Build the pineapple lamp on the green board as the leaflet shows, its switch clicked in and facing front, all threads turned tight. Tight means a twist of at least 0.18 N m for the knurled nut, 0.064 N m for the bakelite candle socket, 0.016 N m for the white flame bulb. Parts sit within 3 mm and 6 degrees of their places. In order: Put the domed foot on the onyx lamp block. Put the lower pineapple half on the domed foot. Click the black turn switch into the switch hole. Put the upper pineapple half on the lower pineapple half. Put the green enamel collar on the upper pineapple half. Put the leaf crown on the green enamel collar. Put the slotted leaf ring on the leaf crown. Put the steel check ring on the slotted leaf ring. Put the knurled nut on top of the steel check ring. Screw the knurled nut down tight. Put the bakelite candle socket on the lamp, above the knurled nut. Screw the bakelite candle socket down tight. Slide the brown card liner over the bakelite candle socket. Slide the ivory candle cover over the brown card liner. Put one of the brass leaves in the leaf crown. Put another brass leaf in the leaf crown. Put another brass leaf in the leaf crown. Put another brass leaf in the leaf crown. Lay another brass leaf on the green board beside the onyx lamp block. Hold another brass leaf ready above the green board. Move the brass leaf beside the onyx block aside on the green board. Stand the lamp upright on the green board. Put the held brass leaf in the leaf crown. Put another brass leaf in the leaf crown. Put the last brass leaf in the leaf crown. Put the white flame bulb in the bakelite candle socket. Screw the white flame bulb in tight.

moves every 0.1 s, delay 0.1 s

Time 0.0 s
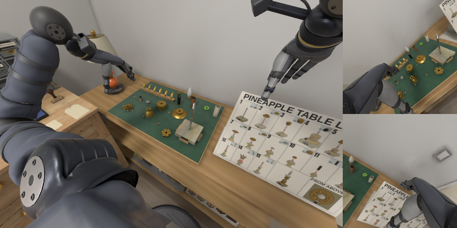C545 R569543327500600500563500578096t515488623i521606624m504606625r487607622l472604602e607520252 L452561358500600500437500422096t515512623i521394624m504394625r487393622l472396602e387567308

hold
R500497500 L500497500
R500491500e500491500 L500491500e500491500
R500483499e500483500 L500483500e500482499
R500477499e500478500 L500476499e500478501
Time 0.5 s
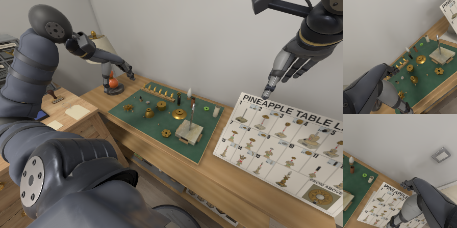C546 R569542327500600500563500578096t515488623i521606624m504606625r487607622l472604602e607521252 L451560359500600500437500422096t515512623i521394624m504394625r487393622l472396602e388568308

R500475499e499477500 L500474499e501477503
R500476500e499477500 L501477500e501478502
R500479500e500479500 L500479500e500479500
R500479500e500479500 L500479500e500479500
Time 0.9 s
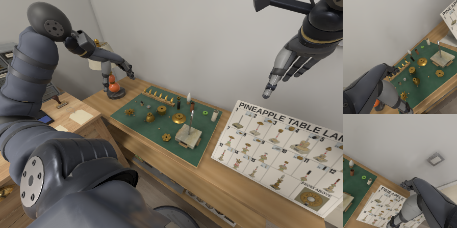C545 R569541327500600500563500578096t515488623i521606624m504606625r487607622l472604602e607520252 L452559359500600500437500422096t515512623i521394624m504394625r487393622l472396602e388567309

R500481500e501480500 L500482500e499480498
R501488500e502485500 L500488500e498485495
hold
hold
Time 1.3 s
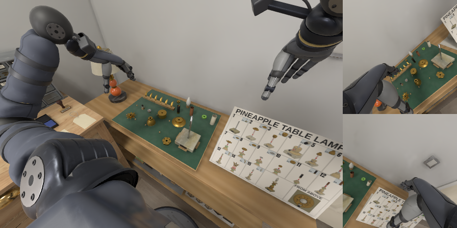C545 R569543327500600500563500578096t515488623i521606624m504606625r487607622l472604602e607521252 L451561359500600500437500422096t515512623i521394624m504394625r487393622l472396602e388567309

R500500500
L500499500
hold
B500500501
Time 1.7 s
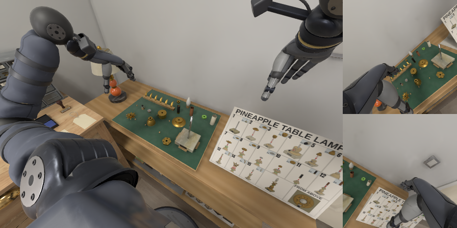C545 R569543327500600500563500578096t515488623i521606624m504606625r487607622l472604602e607520252 L451561359500600500437500422096t515512623i521394624m504394625r487393622l472396602e387567308

B500500506
B500500513
B500500521
B500500527
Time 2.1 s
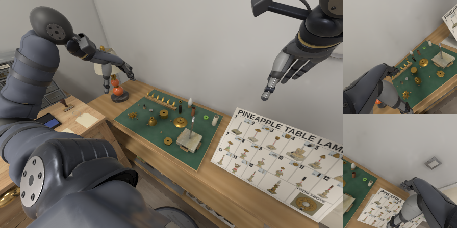C545 R569543327500600500563500578096t515488623i521606624m504606625r487607622l472604602e607520251 L451561359500600500437500422096t515512623i521394624m504394625r487393622l472396602e388567309

R499500500 L499500499 B500500534
R499500500 L499500499 B500500541
B500500547
B500500552
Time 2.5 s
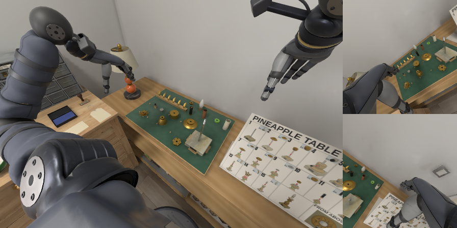C545 R569543327500600500563500578096t515488623i521606624m504606625r487607622l472604602e607520250 L451561358500600500437500422096t515512623i521394624m504394625r487393622l472396602e389567310

L499500500 B500500558
R499499500 B500500563
B500500568
R499500500 B500500572
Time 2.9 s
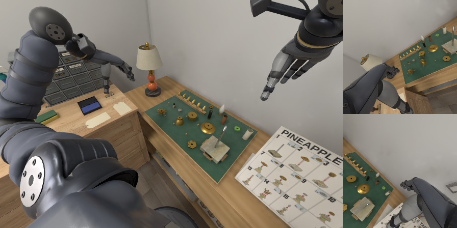C545 R569543327500600500563500578096t515488623i521606624m504606625r487607622l472604602e607520249 L451561358500600500437500422096t515512623i521394624m504394625r487393622l472396602e389567311

B500500575
B500500578
L499499499 B500500580
B500500583
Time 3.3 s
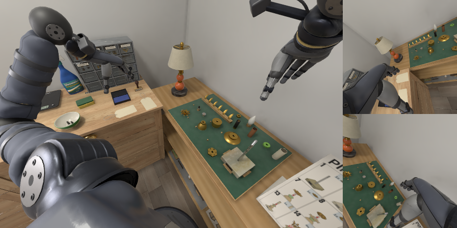C545 R569543327500600500563500578096t515488623i521606624m504606625r487607622l472604602e607520249 L451561358500600500437500422096t515512623i521394624m504394625r487393622l472396602e390567311

B500500584
B500500585
B500500584
B500500584
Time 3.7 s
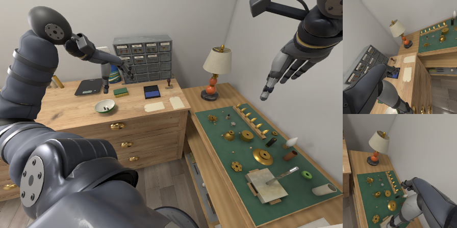C546 R569543327500600500563500578096t515488623i521606624m504606625r487607622l472604602e608520248 L451561358500600500437500422096t515512623i521394624m504394625r487393622l472396602e390567311

B500500583
B500500581
B500500578
B500500575
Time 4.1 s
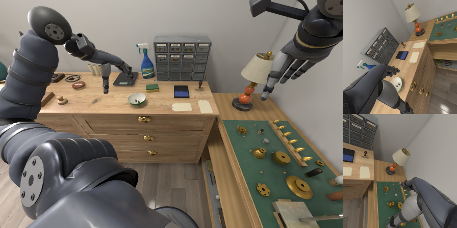C546 R569543327500600500563500578096t515488623i521606624m504606625r487607622l472604602e608520249 L451561358500600500437500422096t515512623i521394624m504394625r487393622l472396602e390567311

B500500572
L501500500 B500500568
B500500563
B500500558
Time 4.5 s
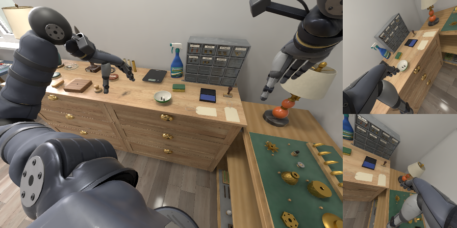C545 R569543327500600500563500578096t515488623i521606624m504606625r487607622l472604602e607520249 L451561358500600500437500422096t515512623i521394624m504394625r487393622l472396602e389567310

B500500552
B500500546
R501500499 B500500540
B500500534
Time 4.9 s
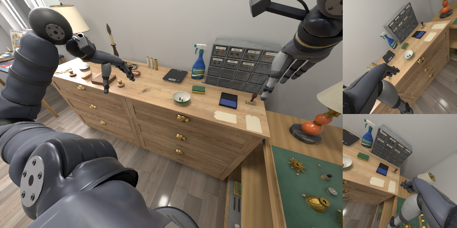C545 R569543327500600500563500578096t515488623i521606624m504606625r487607622l472604602e607520250 L451561358500600500437500422096t515512623i521394624m504394625r487393622l472396602e389567309

L501500500 B500500527
B500500520
B500500513
R502500499 L502499499 B500500506
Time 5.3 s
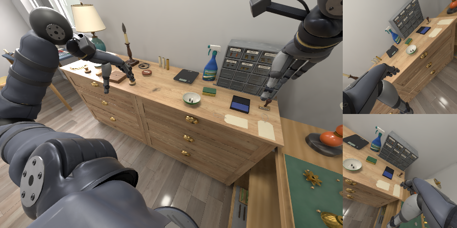C545 R569543327500600500563500578096t515488623i521606624m504606625r487607622l472604602e607520252 L451561359500600500437500422096t515512623i521394624m504394625r487393622l472396602e388567308

B506500501
B520500500
B535500500
L504502506 B547500500
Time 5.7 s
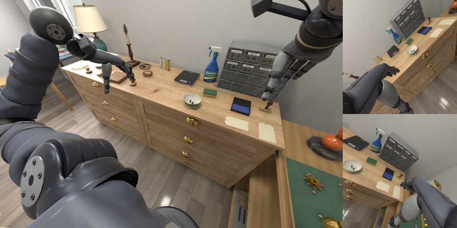C545 R569543327500600501563499578096t515488623i521606624m504606625r487607622l472604602e607520252 L452560359501600500437501422096t515512623i521394624m504394625r487393622l472396602e387567308

B554500499
B556500500
B552500500
B543500500
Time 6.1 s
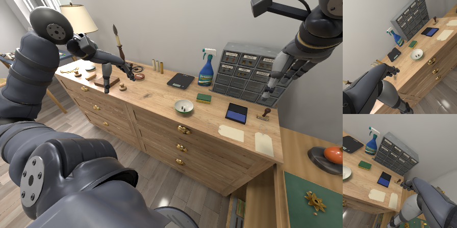C546 R569544327500600500563500578096t515488623i521606624m504606625r487607622l472604602e605520249 L451561358500600500437500422096t515512623i521394624m504394625r487393622l472396602e385567305

R498498498 B530500500
B515500500
B504500497
B499500491
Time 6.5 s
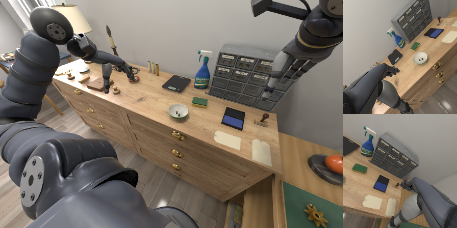C546 R569544327500600499563501578096t515488623i521606624m504606625r487607622l472604602e606520251 L451561358500600499437499422096t515512623i521394624m504394625r487393622l472396602e387566307

B499500484
B500500476
L503501502 B500500469
R502501500 B500500463
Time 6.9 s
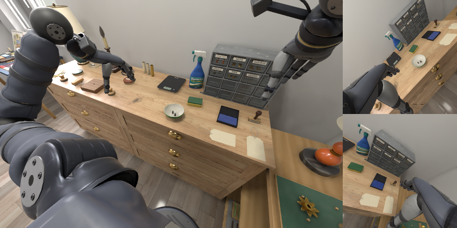C545 R569543327500600500563500578096t515488623i521606624m504606625r487607622l472604602e607520253 L452561359500600500437500422096t515512623i521394624m504394625r487393622l472396602e387567307

B500500457
R500499498 L500499498 B500500450
B500500444
R502500500 L502500501 B500500439
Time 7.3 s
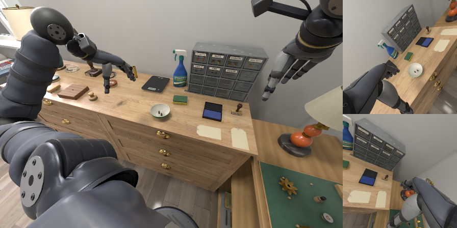C545 R569543327500600500563500578096t515488623i521606624m504606625r487607622l472604602e607520254 L452561359500600500437500422096t515512623i521394624m504394625r487393622l472396602e386567306

B500500435
B500500430
B500500426
R500500499 B500500423
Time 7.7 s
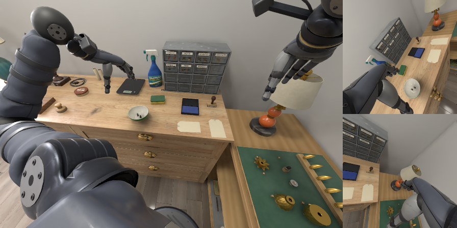C545 R569543327500600500563500578096t515488623i521606624m504606625r487607622l472604602e607520255 L452561359500600500437500422096t515512623i521394624m504394625r487393622l472396602e385566305

B500500421
B500500418
L501499499 B500500417
L501499499 B500500416
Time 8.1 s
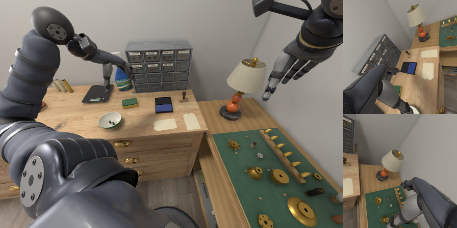C546 R569543327500600500563500578096t515488623i521606624m504606625r487607622l472604602e606520255 L452561359500600500437500422096t515512623i521394624m504394625r487393622l472396602e385566305

B500500416
B500500416
B500500417
B500500419
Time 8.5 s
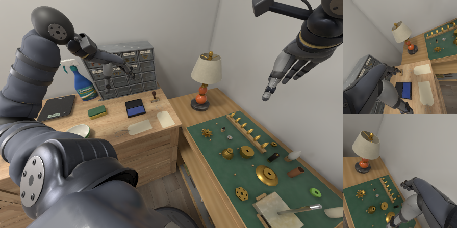C546 R569543327500600500563500578096t515488623i521606624m504606625r487607622l472604602e606520255 L452561359500600500437500422096t515512623i521394624m504394625r487393622l472396602e385566305

B500500421
B500500424
B500500428
B500500432
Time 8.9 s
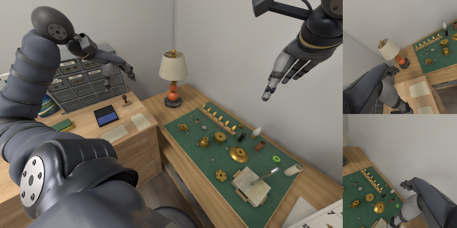C545 R569543327500600500563500578096t515488623i521606624m504606625r487607622l472604602e607520252 L452561359500600500437500422096t515512623i521394624m504394625r487393622l472396602e387566309

B500500437
L499500499 B500500442
B500500448
B500500453
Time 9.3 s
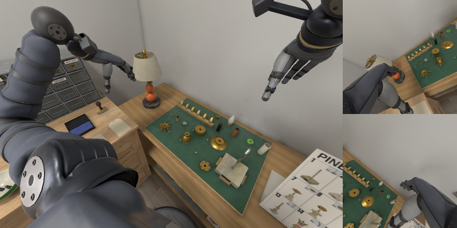C545 R569543327500600500563500578096t515488623i521606624m504606625r487607622l472604602e607520254 L452561359500600500437500422096t515512623i521394624m504394625r487393622l472396602e386566306

L499500500 B500500460
R499500500 B500500467
B500500473
B500500480
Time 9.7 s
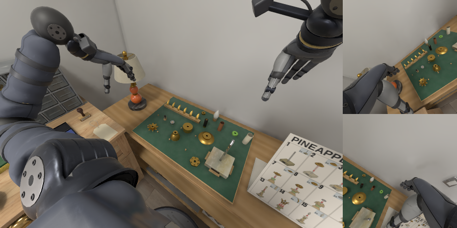C545 R569543327500600500563500578096t515488623i521606624m504606625r487607622l472604602e607520253 L452561359500600500437500422096t515512623i521394624m504394625r487393622l472396602e386567307

B500500488
R499500501 L499500499 B500500495
hold
L499500500
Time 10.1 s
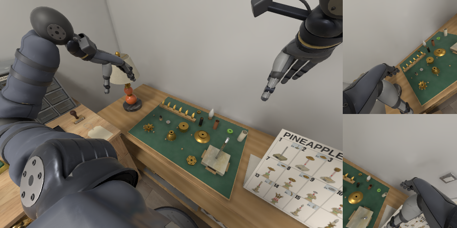C545 R569543327500600500563500578096t515488623i521606624m504606625r487607622l472604602e607520252 L452561358500600500437500422096t515512623i521394624m504394625r487393622l472396602e387567308

hold
hold
hold
Li499500500m500505500r500501500
Li497500500m500529496r500518501l500505503
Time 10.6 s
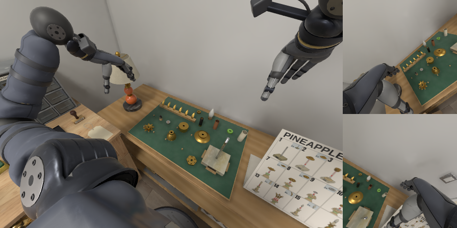C545 R569543327500600500563500578096t515488623i521606624m504606625r487607622l472604602e607520252 L452561359500600500437500422096t515512623i521394624m504394625r487393622l472396602e387567308

Li496500500m501553477r501547490l503533506
Li495500500m502552460r502562461l507560489
Lm502530456r502543450l507557460
Lr501517458l502528455
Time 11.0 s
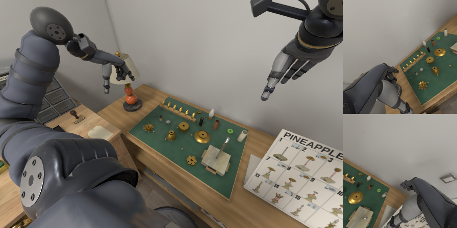C545 R569543327500600500563500578096t515488623i521606624m504606625r487607622l472604602e607520252 L452561358500600500437500422074t515512623i516395624m505452594r489453597l477446601e387567308

Lm500501489
Lm500501497r501500494l500498489
Lr501500498
hold
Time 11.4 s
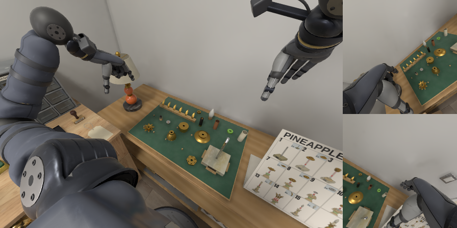C545 R569543327500600500563500578096t515488623i521606624m504606625r487607622l472604602e607520252 L452561358500600500437500422072t515512623i515395624m506456575r490460567l478461561e387567308

R499502500500500502500 Lr500500499
R496509499499501506500e504504498
R493518498498502513500e507509497
R488526497497504521500e511514494
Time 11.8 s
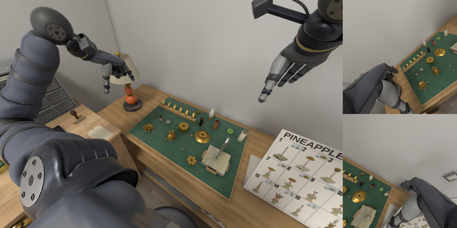C545 R568546327494600499563505577096t515488623i521606624m504606625r487607622l472604602e608521252 L452561359500600500437500422072t515512623i515395624m506457575r490460566l478461560e388567308

R483533495496507529500e514519492
R478535492494511536500e517524489
R474535488490515541500e518528487
R471530486486520546500e519531484
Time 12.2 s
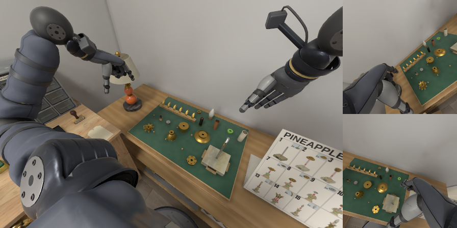C545 R557560324449586495562540567096t515488623i521606624m504606625r487607622l472604602e614529248 L452561358500600500437500422072t515512623i515395624m506457575r490460566l478461560e387567308

R472524485482524549500e519532480
R476517486477528550500e518533477
R482510489473530550500e515532477
R489505494470531548500e513532476
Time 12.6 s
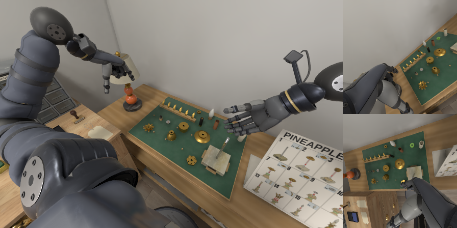C545 R544567318405530508531591527096t515488623i521606624m504606625r487607622l472604602e621543240 L452561358500600500437500422072t515512623i515395624m506457575r490460566l478461560e387567308

R497503498468530545500e511529476
R504504501467528541500
R510505503469525536500e506524479
R512506503473521531500e505518479
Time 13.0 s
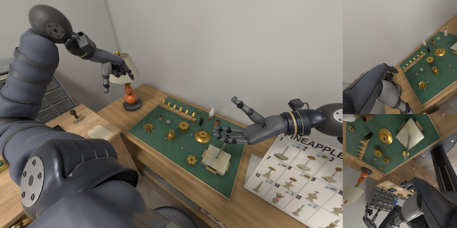C545 R544566320414482548469593480096t515488623i521606624m504606625r487607622l472604602e626554230 L451560358500600500437500422072t515512623i515395624m506457575r490460566l478461560e388566309

R512507503478516524500e503514484
R509507502484511517500e502509489
R505504502491507509500e501505494
R502502501e500503498
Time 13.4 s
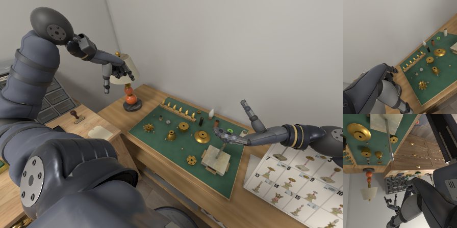C545 R549569322435475572436569466096t515488623i521606624m504606625r487607622l472604602e628561223 L452561359500600500437500422072t515512623i515395624m506457575r490460566l478461560e387567308

R501500500499500501500e500502499
hold
hold
hold
R500499500
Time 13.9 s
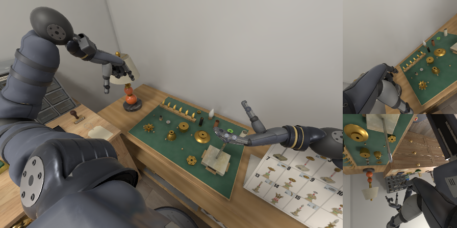C545 R550569322436476573435567465096t515488623i521606624m504606625r487607622l472604602e628562222 L452561359500600500437500422072t515512623i515395624m506457575r490460566l478461560e387567308

R501495502499502503500
R504488504497506508500
R508481507494510514500e502499493
R513474509491514519500
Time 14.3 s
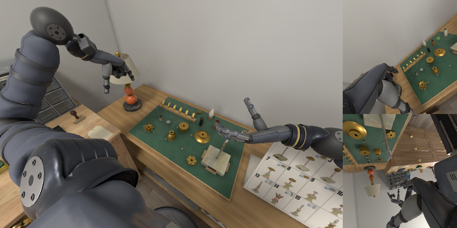C545 R551566323443473577428561467096t515488623i521606624m504606625r487607622l472604602e628563222 L452561358500600500437500422072t515512623i515395624m506457575r490460566l478461560e387567308

R519470511488517524500
R525468511486519529500
R532470510483520534500e502503485
R538474508479521538500
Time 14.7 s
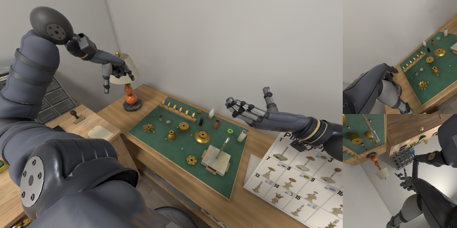C545 R561553329476474594404522481096t515488623i521606624m504606625r487607622l472604602e629563217 L452561358500600500437500422072t515512623i515395624m506457575r490460566l478461560e387567308

R541481505476521541500
R541490500475520542500
R539500495474520542500
R534509490472519542500e501503480
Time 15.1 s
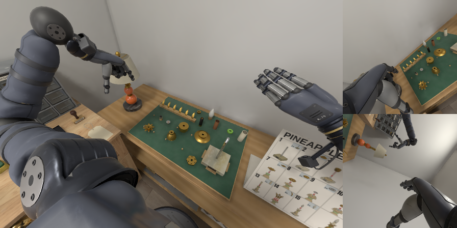C545 R580547331513508599409461515096t515488623i521606624m504606625r487607622l472604602e630563210 L452561359500600500437500422072t515512623i515395624m506457575r490460566l478461560e387567308

R528516485472517541500e500504482
R520522480473515538500e500502481
R513524477474513534500e500500482
R507523475475512530500e500500484
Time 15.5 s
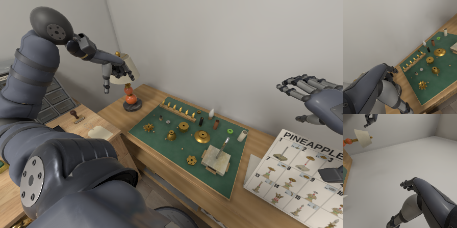C545 R591557323515557581452433556096t515488623i521606624m504606625r487607622l472604602e630563201 L452561358500600500437500422072t515512623i515395624m506457575r490460566l478461560e387567308

R502522474477510525500e499501487
R499519476481508520500e499499489
R497515480485506515500e499498493
R498510485489505511500e499499495
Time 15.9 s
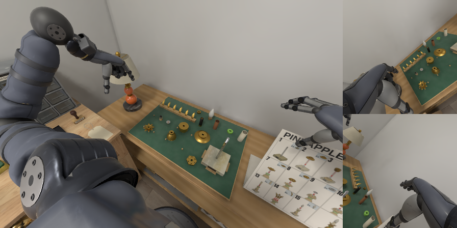C545 R592567311500582557484444581096t515488623i521606624m504606625r487607622l472604602e630563195 L452561359500600500437500422072t515512623i515395624m506457575r490460566l478461560e387567308

R498506491493503506500
R499502497497501502500
R500500500
hold
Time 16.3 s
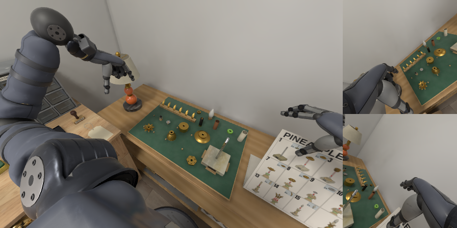C545 R591570308495587550491450586096t515488623i521606624m504606625r487607622l472604602e630563194 L452561359500600500437500422072t515512623i515395624m506457575r490460566l478461560e387567308

hold
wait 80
L501501501500500499500
L502504503499499498500
L503506505498499498500e502506503
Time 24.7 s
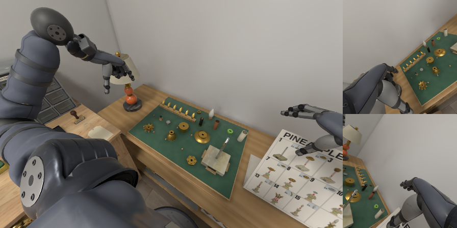C545 R591570308495587550491450586096t515488623i521606624m504606625r487607622l472604602e630563194 L452561359501600500437500422072t515512623i515395624m506457575r490460566l478461560e387567308

L505508507498498497500e503508504
R500500500 L507510509498498496500e503507502
L509512510497498495500e503508502
L510514510497497494500e504510502
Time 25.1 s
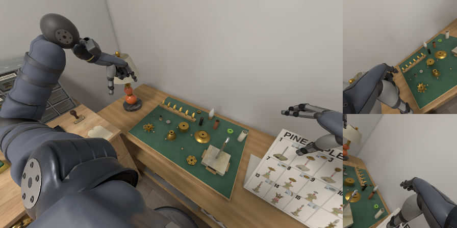C546 R591569308495587550491450586096t515488623i521606624m504606625r487607622l472604602e630563194 L454565361505600497439500421072t515512623i515395624m506457575r490460566l478461560e388569309

L512517511496497494500e504511503
L514518513496497493500e505513503
L516520514496497493500e507513505
L519522514496497493500e507513505
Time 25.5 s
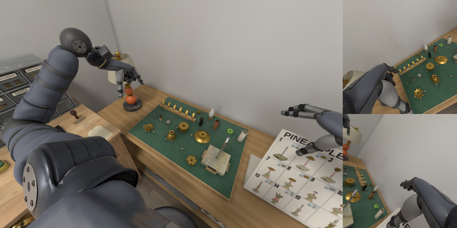C545 R591569308495587550491450586096t515488623i521606624m504606625r487607622l472604602e630563194 L460572366514599491443501418071t515512623i515395624m506457575r490460566l478461560e390574311

L521524513496497493500e509514506
L524525512495497493500e509515506
L526526511495498493500e511515507
L528527511496498493500e512515508
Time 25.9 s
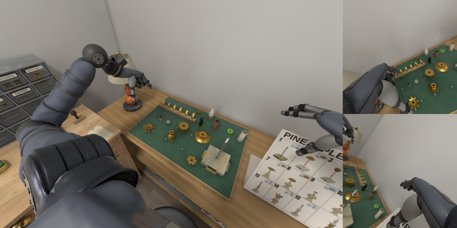C545 R591569308495587550491450586096t515488623i521606624m504606625r487607622l472604602e630563194 L469582372525596485446501416071t515512623i515395624m506457575r490460566l478461560e394579313

L530527509496499493500e512515508
L532527507495499494500e513514509
L534526505496499494500e515513510
L535525503497500495500e515512510
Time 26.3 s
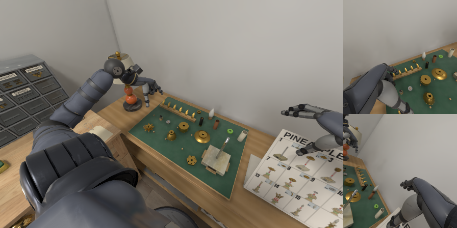C545 R591569308495587550491450586096t515488623i521606624m504606625r487607622l472604602e630563194 L483593376534591478448499415071t515512623i515395624m506457575r490460566l478461560e399585318

L535524501497500496500e515511510
L534523500497500496500
L533522498498501496500
L532520496498502497500e513507509
